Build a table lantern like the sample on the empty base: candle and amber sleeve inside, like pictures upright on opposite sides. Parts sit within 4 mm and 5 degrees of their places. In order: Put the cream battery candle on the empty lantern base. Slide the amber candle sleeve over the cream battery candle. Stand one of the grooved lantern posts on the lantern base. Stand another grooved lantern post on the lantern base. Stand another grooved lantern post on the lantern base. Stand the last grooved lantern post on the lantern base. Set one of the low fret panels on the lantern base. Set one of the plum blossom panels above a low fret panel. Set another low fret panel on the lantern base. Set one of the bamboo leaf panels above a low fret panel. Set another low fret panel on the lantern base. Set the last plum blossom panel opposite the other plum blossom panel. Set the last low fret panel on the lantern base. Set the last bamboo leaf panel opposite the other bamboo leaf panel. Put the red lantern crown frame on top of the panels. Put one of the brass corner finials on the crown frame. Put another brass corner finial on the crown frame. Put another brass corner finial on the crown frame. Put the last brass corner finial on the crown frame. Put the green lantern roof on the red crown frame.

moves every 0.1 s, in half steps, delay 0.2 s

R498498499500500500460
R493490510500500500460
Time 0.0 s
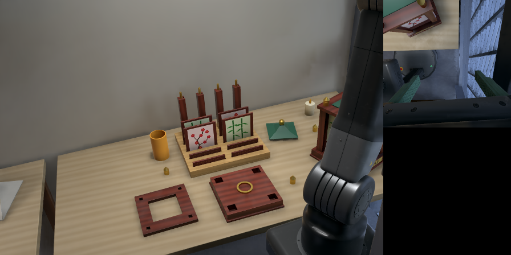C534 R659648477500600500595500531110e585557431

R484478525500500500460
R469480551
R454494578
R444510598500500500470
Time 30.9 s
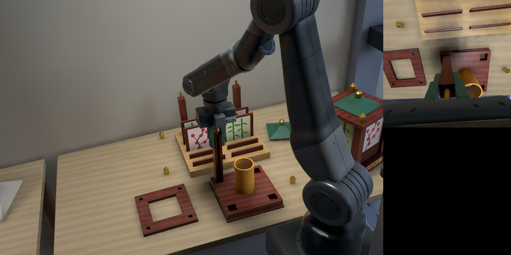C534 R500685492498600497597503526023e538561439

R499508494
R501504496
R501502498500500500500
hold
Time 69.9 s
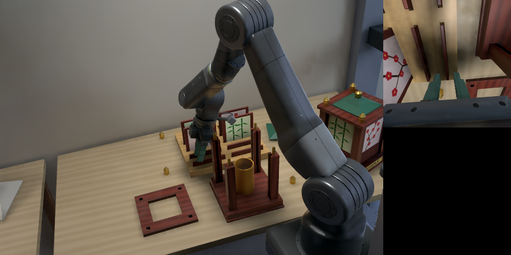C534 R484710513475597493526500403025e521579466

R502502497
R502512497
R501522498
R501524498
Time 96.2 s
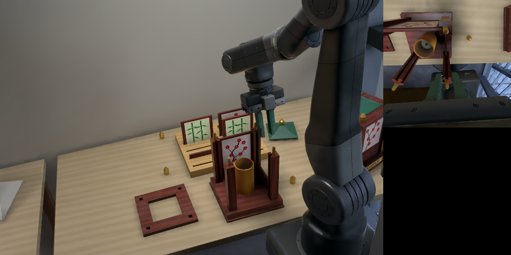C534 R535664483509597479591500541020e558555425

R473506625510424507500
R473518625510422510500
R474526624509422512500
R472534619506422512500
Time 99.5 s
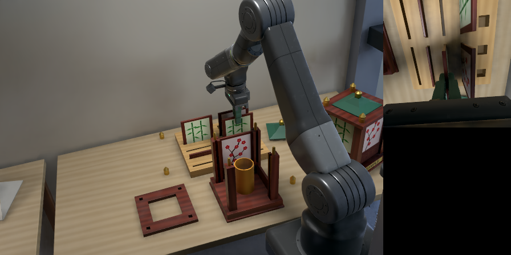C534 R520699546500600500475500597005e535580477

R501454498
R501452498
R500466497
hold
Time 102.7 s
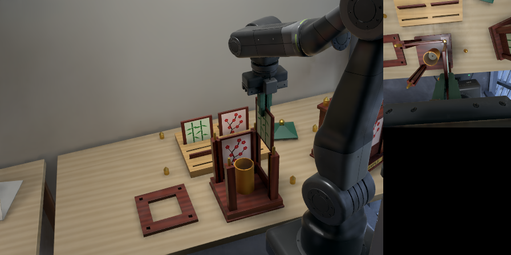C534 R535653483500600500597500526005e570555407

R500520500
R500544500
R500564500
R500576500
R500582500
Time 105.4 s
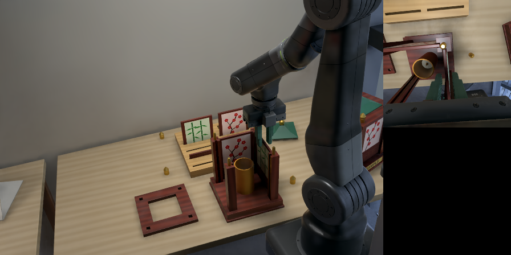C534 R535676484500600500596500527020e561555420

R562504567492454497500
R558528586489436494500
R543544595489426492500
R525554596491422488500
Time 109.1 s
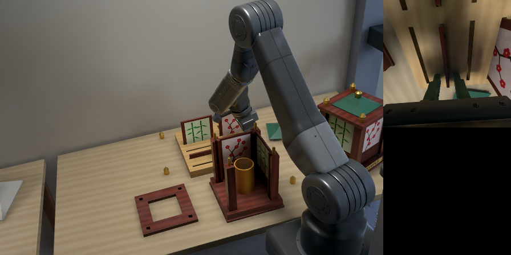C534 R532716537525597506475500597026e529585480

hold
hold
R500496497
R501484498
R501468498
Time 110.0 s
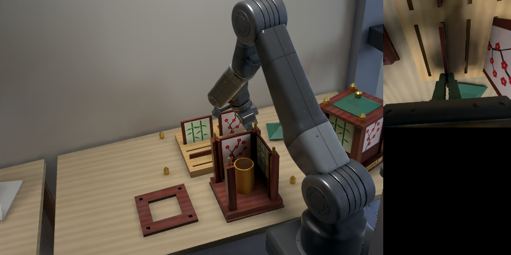C534 R532707537525597507475500597005e532580475

hold
hold
R501474496
R502446494
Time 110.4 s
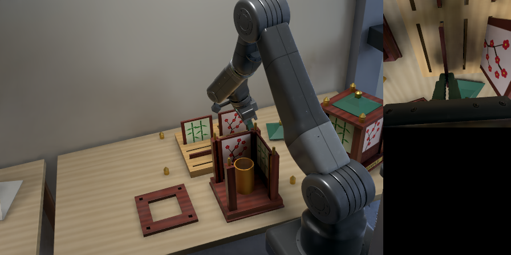C534 R532706537525597506475500597005e532580475

R501416488
R502398481
R501388466
R500390450
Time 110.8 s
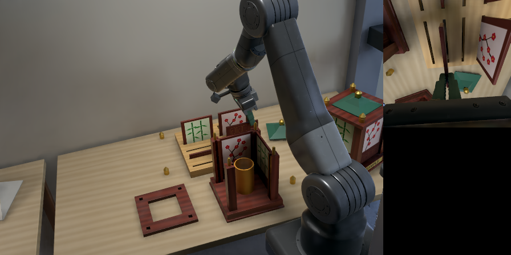C534 R532689535525597507474500597005e537572465

R500402430
R500414414
R501428403
R500440394
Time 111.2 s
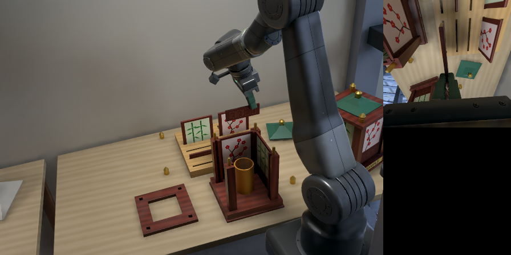C534 R532668521525597507474499597005e546561445

R500452387
R499462382
R500474380
R500482380
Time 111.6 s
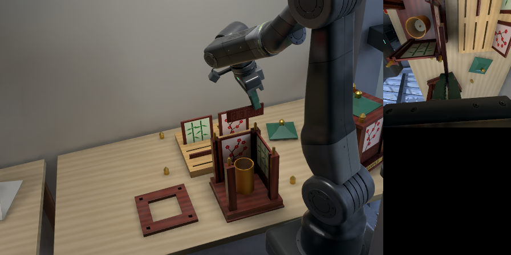C534 R532657497525597507474499597005e557555423

R499496382497500500500
R499508392
R500528420
R499542452
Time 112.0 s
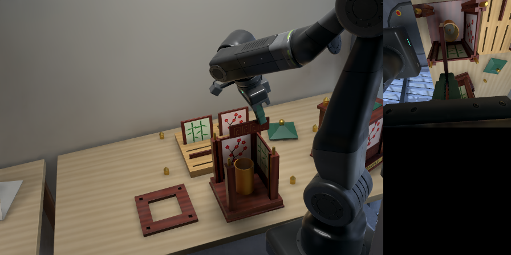C534 R533655472525597507474499597005e573555409

R497546478
R498540493
R500532500
R502524501
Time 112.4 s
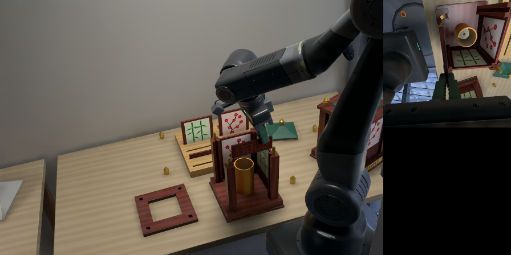C534 R532664465525597506474500597005e572555410

R500520500
R500516500
hold
hold
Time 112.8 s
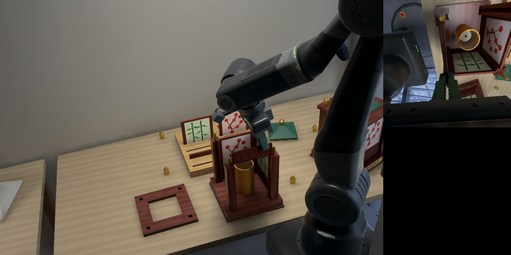C534 R532669466525597506474500597005e569554412

hold
hold
hold
R499502502
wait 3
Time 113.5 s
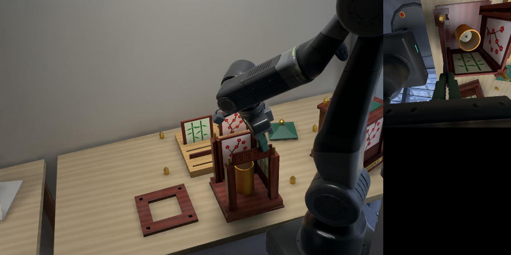C534 R532669466525597506474500597005e568554412

R502522501
R502546501
R499568502
R499582502
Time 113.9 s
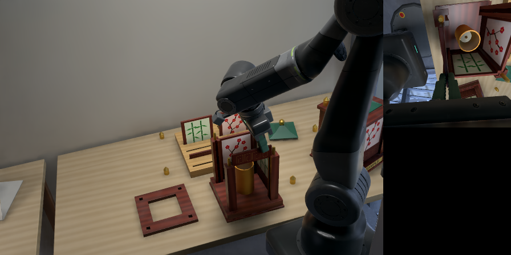C534 R532673466525597506474500597005e564554414

R499588502
R500586500
R500584500
R500580500
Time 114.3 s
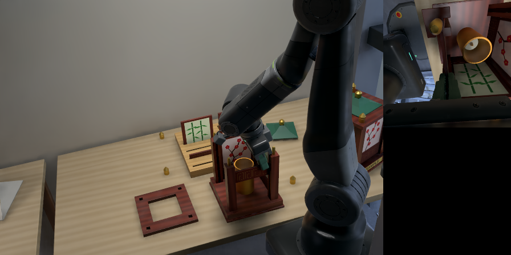C534 R532691466525597506474501597005e546557426

R500564500
R500546500
R501532498
R501520498
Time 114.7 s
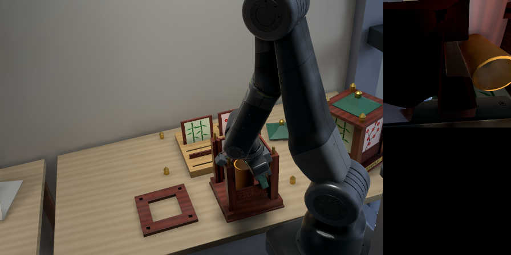C534 R532706466525597506474501597005e529563437

R501510498
hold
hold
R500504500500500500515
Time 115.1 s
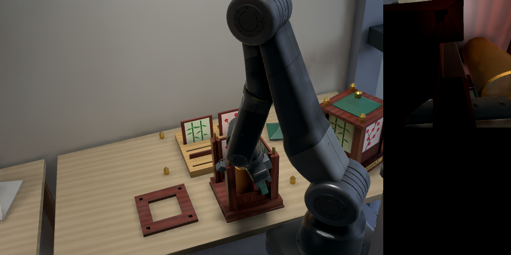C534 R532710466525597506474500597005e526565439

hold
hold
hold
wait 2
R503494500
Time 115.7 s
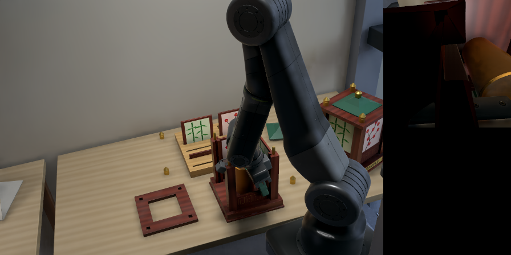C534 R532710466525597507474500597020e526565439

R502476501
R502456501
R501432498
R501416498
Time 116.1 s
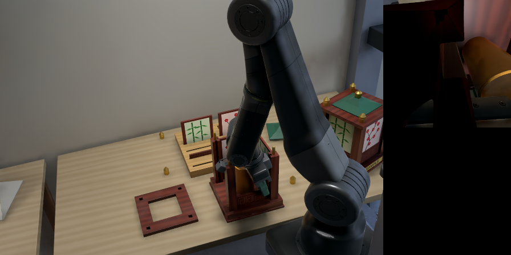C534 R532707466525597507474500597020e531562435

R501410498
R503408500
R502408501
R499414504
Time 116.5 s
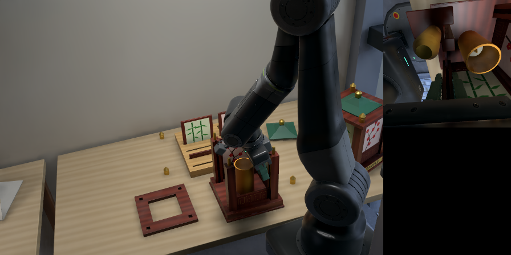C534 R532689466525597507474500597020e553555421

R486430522500500500500
R473448545499500502506
R463470579498500503500
R458488606498500506500
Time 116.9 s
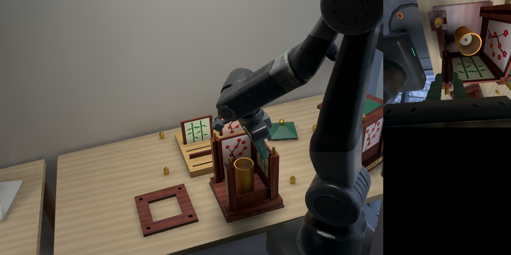C534 R530672469524597507474500597020e563554415

R459502617498500509500
R467508620497500510500
R472512619499500512500
R477516620500500510500
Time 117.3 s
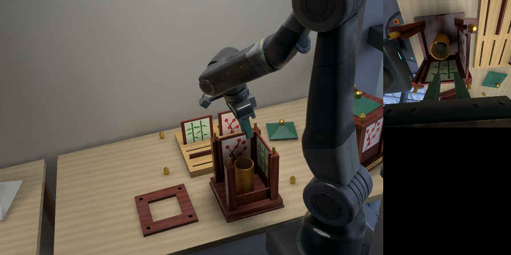C534 R521670491519598504474501597026e549557430

R481520621499500512500
R486522622499500512500
R491524621499500512500
R495528619499500512500
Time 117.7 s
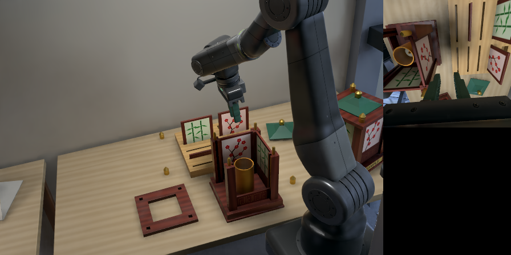C534 R516673517511599502474501597026e540564449

R502534617500500510500
R507538610500500510500
R511542591501500508500
R514544571
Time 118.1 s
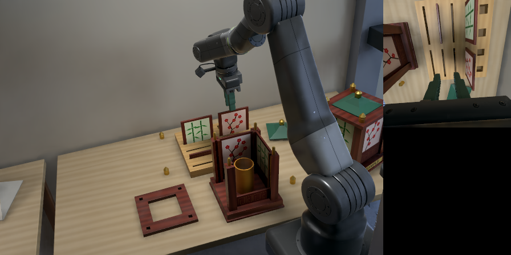C534 R515680543503600500474501597026e536575469

R511538541
R507530518502500501500
R504516505
hold
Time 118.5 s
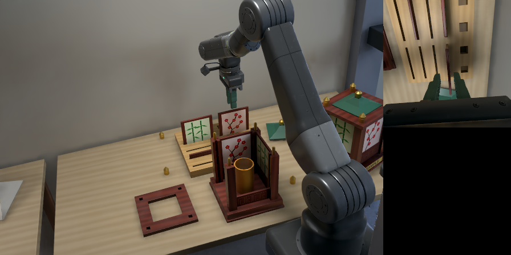C534 R517689556500600500474500597026e535582479

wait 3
R500498497
hold
R501498496
hold
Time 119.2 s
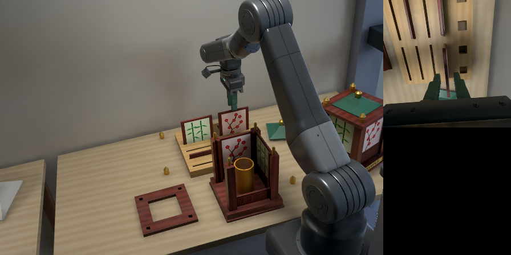C534 R517690557500600500474500597026e535582479

hold
hold
R501520498
R503540500
R503542500
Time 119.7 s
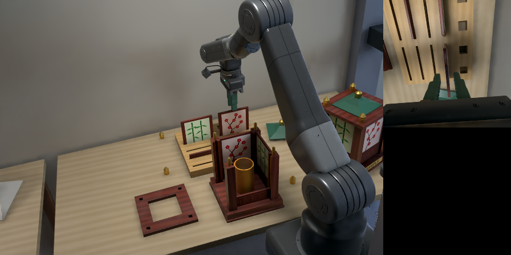C534 R517692556500600501474499597026e535583480

R501532498
R500516497
hold
R501498498
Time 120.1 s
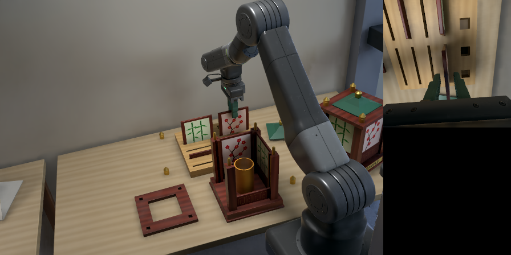C534 R517699556500600500474500597026e534586483

R501498498500500500474
hold
R501500498
hold
hold
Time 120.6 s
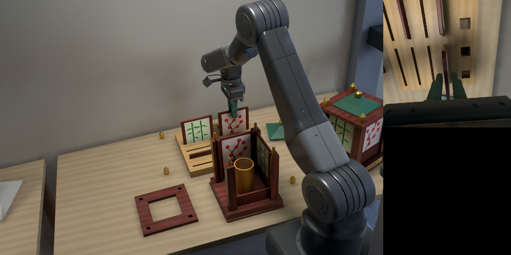C534 R517699556500600500474500597005e534586483

hold
R501490498
R501476498
R501460498
R501448498
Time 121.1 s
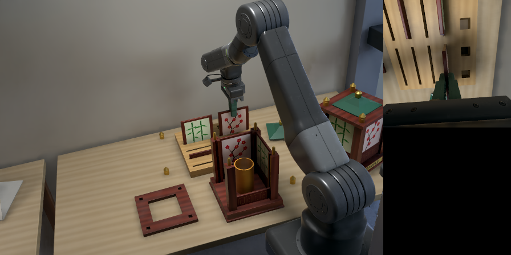C534 R517697556500600500474500597005e534585482

R501456498
R501478498
hold
hold
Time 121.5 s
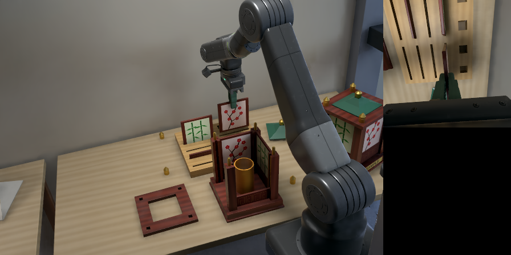C534 R518689556500600500474500597005e535582479

hold
R501474488
R501448476
R503424450
R504414428
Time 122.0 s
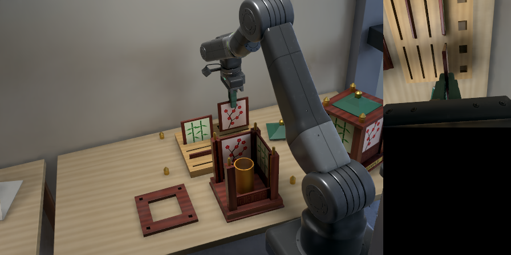C534 R518686555500600501474499597005e537579475

R505412411
R505418401
R506422396
R507424395
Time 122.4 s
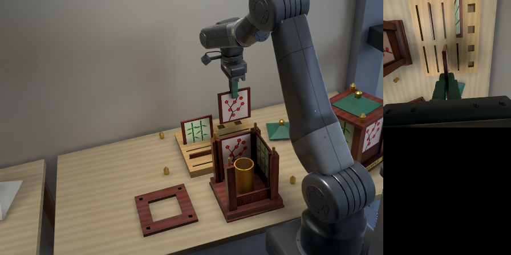C534 R518668539500600501474499597005e543566456

R506426392
R506430389
R506434389
R507436388
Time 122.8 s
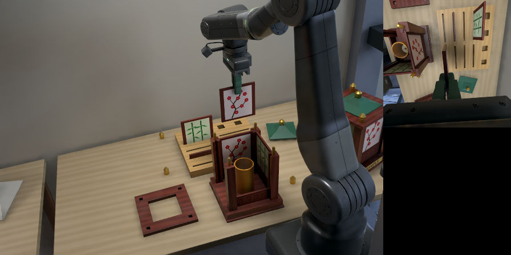C534 R520652517500600501474499597005e553557433

R507440385
R506444382497500500500
R505454381
R506466382
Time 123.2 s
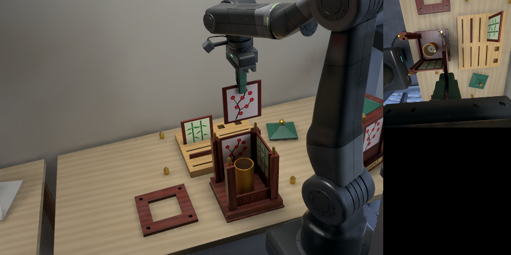C534 R521639492500600501474499597005e567554412

R505498394
R505528414
R501552448
R500562477
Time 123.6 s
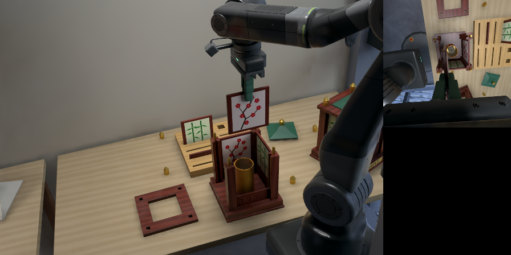C534 R523635468500600501474499597005e584557400

R498556493
R498542499
R500532500
R502526501
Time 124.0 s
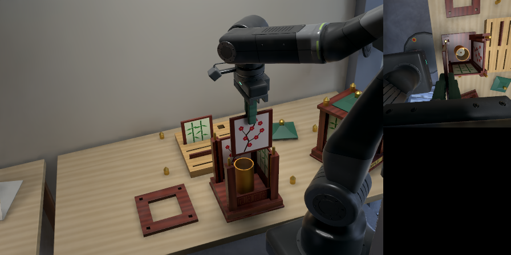C534 R523647463500600500474500597005e584557401

R502520501
R500514500
R500508500
hold
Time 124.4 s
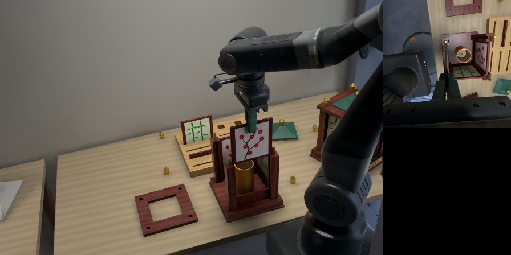C534 R523652463500600500474500597005e582556402

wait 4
R499500502
hold
hold
R502500501
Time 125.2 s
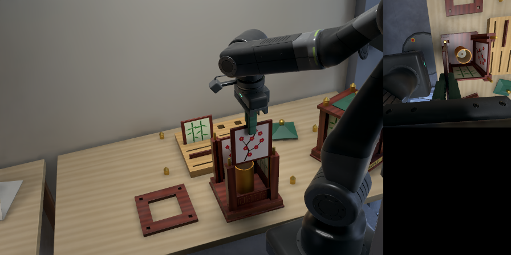C534 R523653463500600500474500597005e582556402

hold
R500504500
R500520500
R499542502
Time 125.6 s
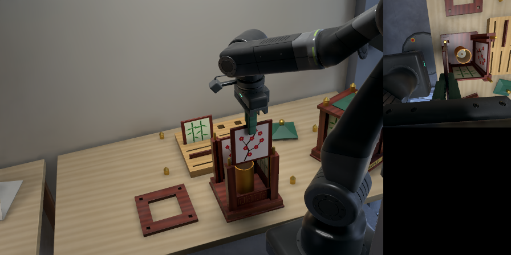C534 R523653463500600500474500597005e581556402

R499564502
R499578502
R500580500
R502578501
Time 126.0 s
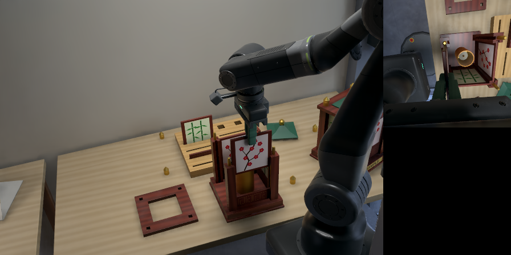C534 R523666464500600500474500597005e574555407

R502564501
R500548500
R500532500
R500522500
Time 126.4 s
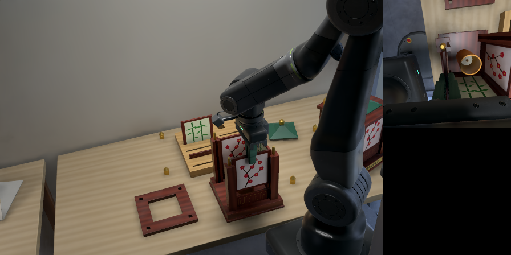C534 R523680464500600500474500597005e564554415

hold
hold
hold
R502502501500500500515
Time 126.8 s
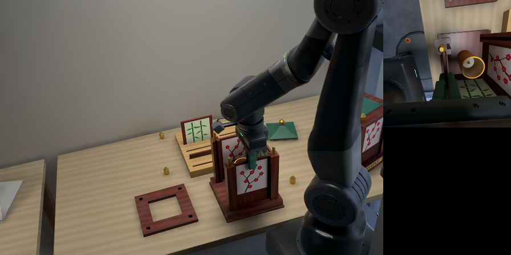C534 R523683464500600500474500597005e561554417

hold
hold
hold
hold
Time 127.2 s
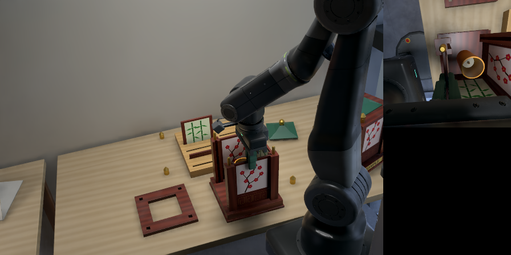C534 R523683464500600500474500597005e561554417

hold
R500498500
R500488500
R501476498
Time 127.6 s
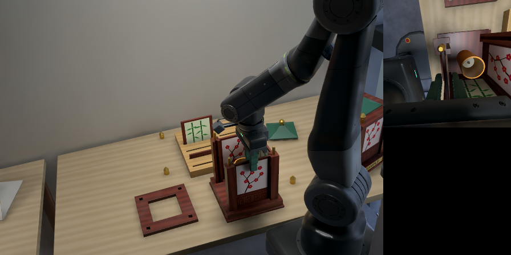C534 R523683464500600500474500597020e561555417

R501464498
R499458504
R491458526
R481462548500500497506
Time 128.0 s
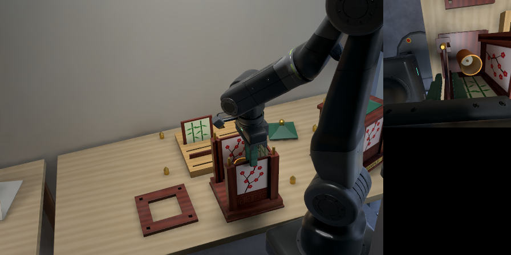C534 R523676464500600500474500597020e567554413

R469474577501500496500
R462484599502500491500
R460494610503500490500
R458502611503500490500
